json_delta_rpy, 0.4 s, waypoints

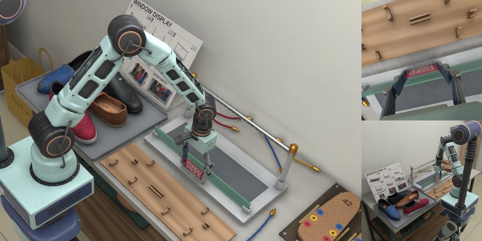R 441 -213 61, 0 0 -100, 0 100 0, 92. Base. Camera -500 -941 1380, 55 48 -68, 72 -69 10

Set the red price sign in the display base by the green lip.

{"arm": {"position": {"x": 0.7, "y": 1.0, "z": 0.0}, "rotation": {"roll": 0.0, "pitch": -0.1, "yaw": 0.0}, "grip": 0.79}}
